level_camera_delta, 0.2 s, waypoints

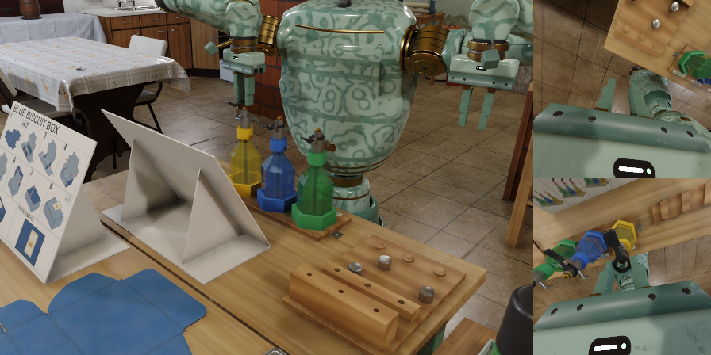R -54 321 1180, 1 100 -1, -66 1 75, 29. L 402 282 885, -1 100 -1, -84 0 53, 25. Base. Camera 590, 0 42 91, 100 -1 0

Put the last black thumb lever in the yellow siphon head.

R501505500500500500491 L500500500 B500500500
